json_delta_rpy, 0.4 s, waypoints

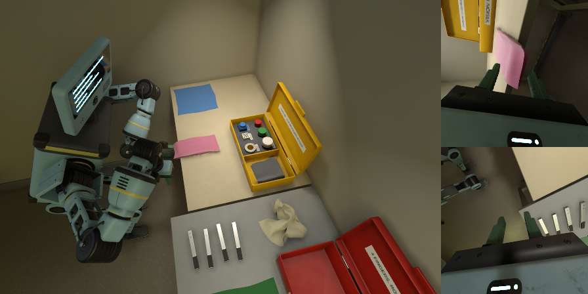R 419 -322 1002, 0 1 -100, 96 -27 0, 40. L 438 -32 813, 93 2 -38, -38 -1 -93, 60. Base. Camera 559 -802 1793, 12 59 -80, 97 -23 -3

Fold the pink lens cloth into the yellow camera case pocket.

{"right": {"position": {"x": 0.6, "y": 0.4, "z": 0.2}, "rotation": {"roll": -0.1, "pitch": 0.3, "yaw": 0.0}}, "left": {"position": {"x": 2.4, "y": 0.8, "z": -6.3}, "rotation": {"roll": -0.1, "pitch": 0.1, "yaw": 0.1}}, "base": {"forward": 0.1, "left": 0.0, "turn_left": 0.0}}
